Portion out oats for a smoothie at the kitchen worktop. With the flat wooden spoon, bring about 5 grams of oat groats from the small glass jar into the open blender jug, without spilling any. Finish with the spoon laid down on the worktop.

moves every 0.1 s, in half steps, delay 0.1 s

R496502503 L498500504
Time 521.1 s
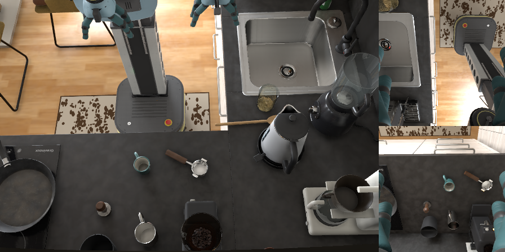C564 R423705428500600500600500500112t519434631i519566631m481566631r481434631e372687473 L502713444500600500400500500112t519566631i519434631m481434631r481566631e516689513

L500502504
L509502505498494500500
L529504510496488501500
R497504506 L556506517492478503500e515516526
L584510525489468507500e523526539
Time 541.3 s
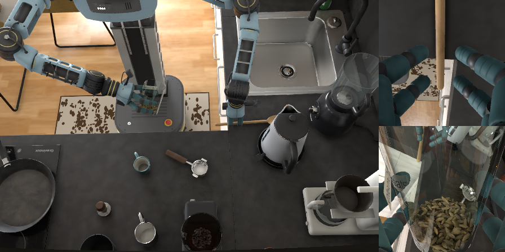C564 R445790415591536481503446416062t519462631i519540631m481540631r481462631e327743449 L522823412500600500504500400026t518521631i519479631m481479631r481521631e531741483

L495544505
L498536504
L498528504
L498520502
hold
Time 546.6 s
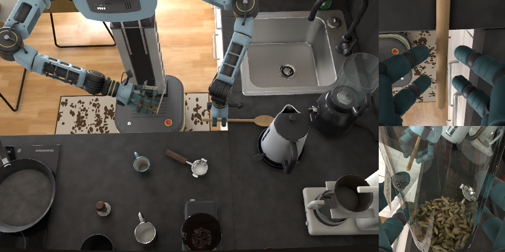C564 R445790415591536481504446416062t519462631i519540631m481540631r481462631e327743449 L508833417500600496496496400024t518520631i519480631m481480631r481520631e531743483

L495506507472500501500
L495504505474500501500
hold
hold
hold
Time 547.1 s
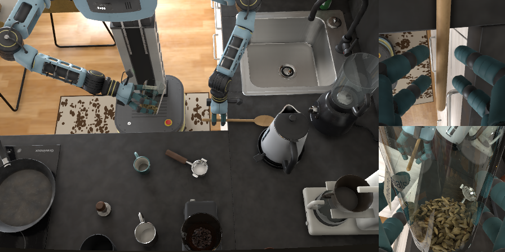C564 R445790415591536481504446416062t519462631i519540631m481540631r481462631e327743449 L508834417500598480496480402024t518520631i519480631m481480631r481520631e534743489

hold
hold
L498500504
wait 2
L498502502500502500500
L496502501
L496502501498504500500t500494500i500505500m500505500r500495500
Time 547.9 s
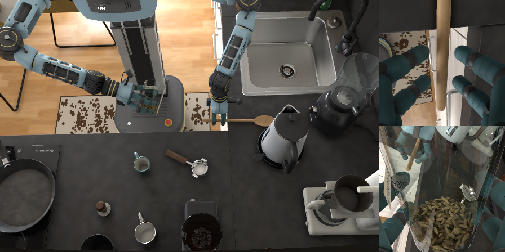C564 R445790415591536481504446416062t519462631i519540631m481540631r481462631e327743449 L508834417500598480496480402024t518520631i519480631m481480631r481520631e534743490

hold
Lt500494500m500505500r500495500
Lt500494500i500505500m500505500r500495500
Lt500494500i500505500m500505500r500495500
Lt500494500m500505500r500495500
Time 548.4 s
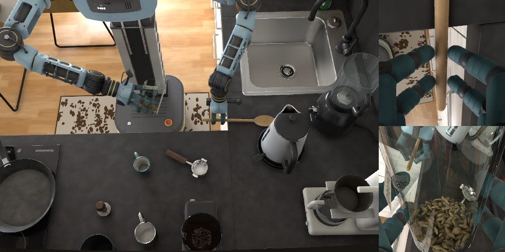C564 R445790415591536481504446416062t519462631i519540631m481540631r481462631e327743449 L508834417499598479494479402011t518513632i519486631m481486631r481514631e534743490

Lt500498499i500501500m500501500r500499500
Lt500495497i500506497m500506497r500495497
Lt500492496i500511495m500512495r500490495
Lt500491496i500514494m500514494r500488495
hold
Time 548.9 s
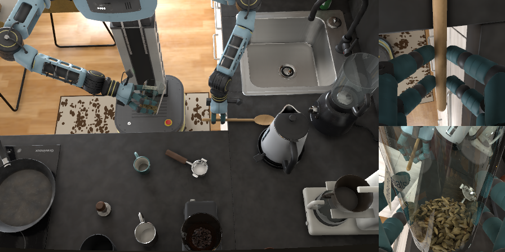C564 R445790415591536481503446416062t519462631i519540631m481540631r481462631e327743449 L508834417499598479494479402008t518510631i519487631m481487631r481512630e534743490

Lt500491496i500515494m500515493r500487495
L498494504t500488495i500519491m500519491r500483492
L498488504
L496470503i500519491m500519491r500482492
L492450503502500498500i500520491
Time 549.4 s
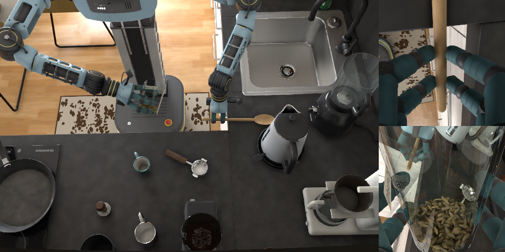C564 R445790415591536481504446416062t519462631i519540631m481540631r481462631e327743449 L508833417499598479494479402007t518510631i519487631m481488631r481511630e534743491

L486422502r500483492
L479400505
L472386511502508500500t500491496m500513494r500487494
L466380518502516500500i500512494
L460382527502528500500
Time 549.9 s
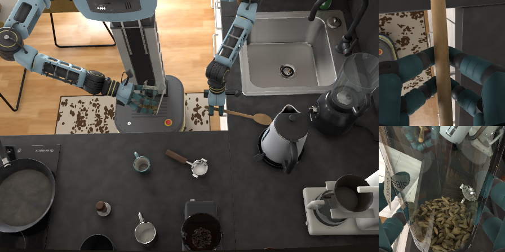C564 R445790415591536481504446416062t519462631i519540631m481540631r481462631e327743449 L504817418499598480493480402000t518505629i519494628m481494629r481505628e535741495

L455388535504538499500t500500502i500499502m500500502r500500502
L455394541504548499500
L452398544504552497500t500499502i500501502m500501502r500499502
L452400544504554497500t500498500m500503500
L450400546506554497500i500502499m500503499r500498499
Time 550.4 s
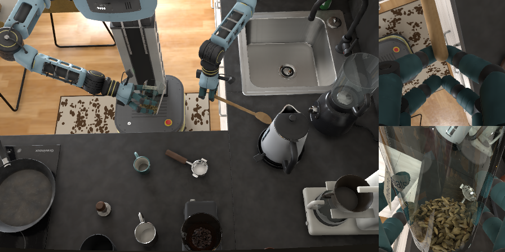C564 R445790415591536481504446416062t519462631i519540631m481540631r481462631e327743449 L496795424495598482467482407000t518506632i519492631m481492632r481507631e537738500

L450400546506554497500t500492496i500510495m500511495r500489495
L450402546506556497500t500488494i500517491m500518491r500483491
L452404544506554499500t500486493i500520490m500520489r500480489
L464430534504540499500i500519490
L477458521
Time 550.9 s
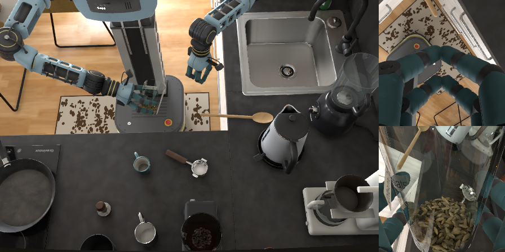C564 R445790415591536481503446416062t519462631i519540631m481540631r481462631e327743449 L487776433492599488436485424000t518504631i519493631m481494631r481505631e537736500

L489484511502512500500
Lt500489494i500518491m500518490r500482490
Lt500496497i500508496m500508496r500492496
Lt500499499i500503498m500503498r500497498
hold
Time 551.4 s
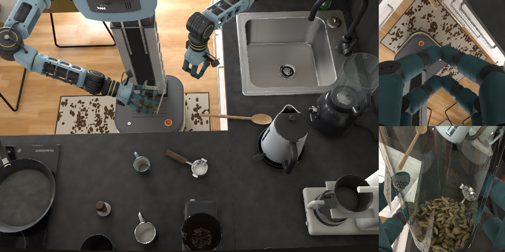C564 R445790415591536481504446416062t519462631i519540631m481540631r481462631e327743449 L486773434491599490431486429000t518505631i519493631m481494631r481505631e536735499

Li500503498r500497498
Lt500498499
hold
Li500503499
L502510500498496500500t500501500i500500499m500501499r500499499
L508524499498490500500t500509500i500493500m500492500r500508500
L523550495498476500500t500516501i500486501m500485501r500515501
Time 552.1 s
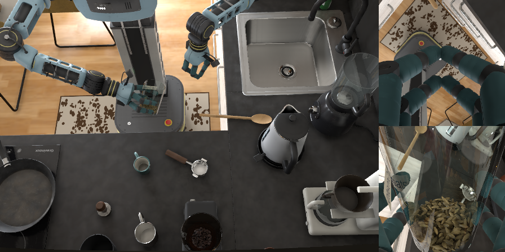C564 R445790415591536481503446416062t519462631i519540631m481540631r481462631e327743449 L486773434491599489431486429000t518505631i519492630m481493631r481507631e536735499

L536578488496464501500t500516500i500486501m500485500r500515500
L551608482496450501500t500510500r500511500
L563632480494440503500i500496500m500495500r500505500
L567648476494434503500m500499500
L569654476492434501500t500499500
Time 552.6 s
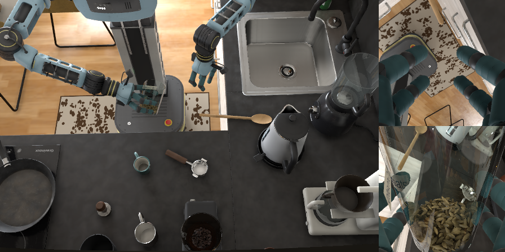C564 R445790415591536481504446416062t519462631i519540631m481540631r481462631e327743449 L493788431493599486450484415028t518522631i519478631m481478631r481522631e537738504

L561650477492442501500r500499500
L549644478494452501500i500501500
L531628480496468500500t500499500m500501500
L516610482496480500500
L506584485
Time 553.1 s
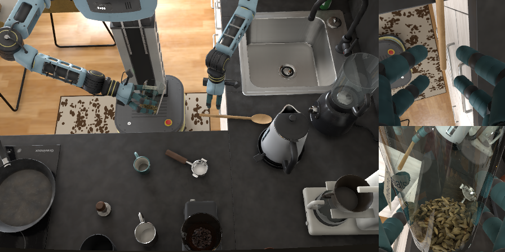C564 R445790415591536481503446416062t519462631i519540631m481540631r481462631e327743449 L504816426498598481484481403027t518521631i519478631m481478631r481522631e537741503

L501562490
L499538496
hold
hold
L498504502
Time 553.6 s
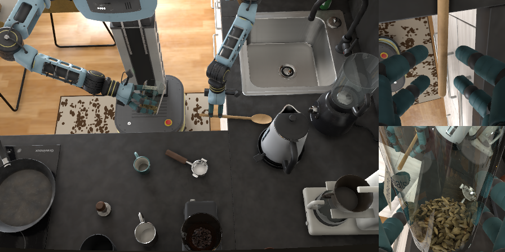C564 R445790415591536481503446416062t519462631i519540631m481540631r481462631e327743449 L506828424499598480488480403026t518521631i519479631m481479631r481521631e536743498

hold
hold
L498504500t500498500i500502500m500502500r500498500
L498508500t500497499i500505499m500504499r500495499
L498516498t501500500i500501500m500501500r500499500
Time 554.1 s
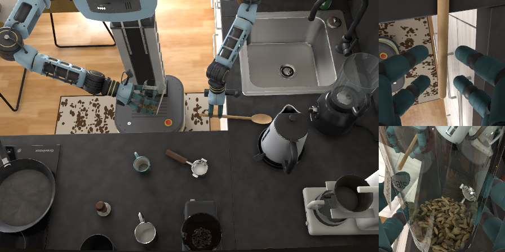C564 R445790415591536481503446416062t519462631i519540631m481540631r481462631e327743449 L506829423499598479488479403024t518520631i519479631m481480631r481521631e536743498

L499522496t500497500i500505499m500505499r500495499
L499526494t500501500i500499500m500499500r500501500e497498479
L497526494t500497499i500505499m500504499r500495499
L497520496t500501501i500498501m500498501r500502501
L498514498t500501501
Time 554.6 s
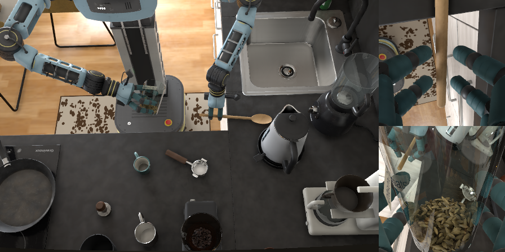C564 R445790415591536481503446416062t519462631i519540631m481540631r481462631e327743449 L505833422499598479488479403019t519518630i519483630m481483630r481517630e535744495

Lt500501501m500498501
Lr500501500
hold
Lt500494500i500506500m500505500r500495500
hold
Lt500494500m500505500r500495500
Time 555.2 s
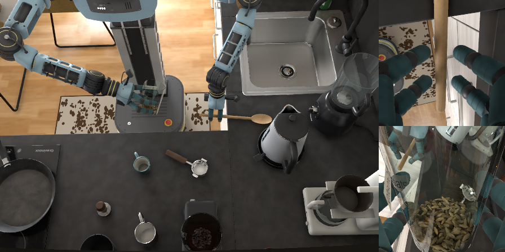C564 R445790415591536481504446416062t519462631i519540631m481540631r481462631e327743449 L505834422499598479488479403020t519518631i519482631m481482631r481518631e535744494

Lt500494500i500506500m500505500r500495500
Lt500494500i500506500m500505500r500495500
Lt500500499i500501500m500503500r500495500
Lt500497498i500505497m500504498r500496498
Lt500493497i500511495m500509496r500492496
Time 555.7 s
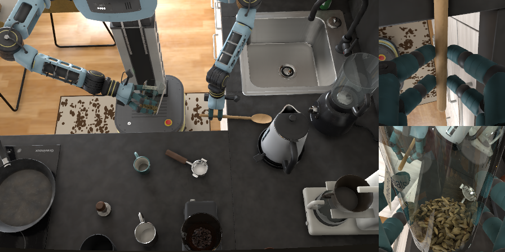C564 R445790415591536481503446416062t519462631i519540631m481540631r481462631e327743449 L505834422499598479488479403009t519512632i519487632m481487632r481513632e535744494

Lt500490496i500515493m500514494r500488494
Li500514494m500513494
hold
Lt500492497
Lm500512495
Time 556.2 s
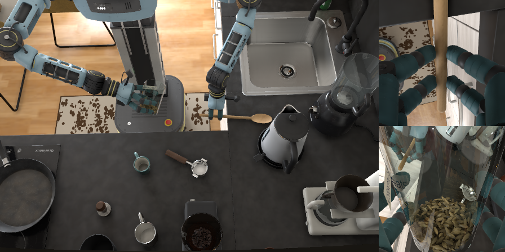C564 R445790415591536481504446416062t519462631i519540631m481540631r481462631e327743449 L505834422499598479488479403007t519511631i519488631m481488631r481511631e535744494

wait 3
Lt500489495i500518492m500516492r500485493
Li500519491m500517492r500484492
L498498502t500488495m500518492
L498492502
L498484502
L498476504
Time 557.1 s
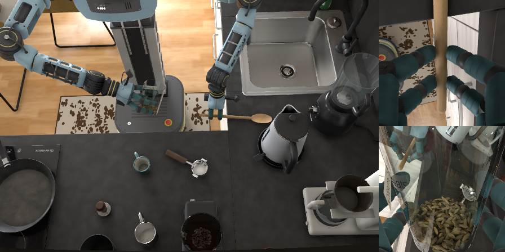C564 R445790415591536481504446416062t519462631i519540631m481540631r481462631e327743449 L505834422499598479488479403006t519510631i519488631m481488631r481511630e535744494

L498474504
L498474504
L500478504
L500484502
L498490502
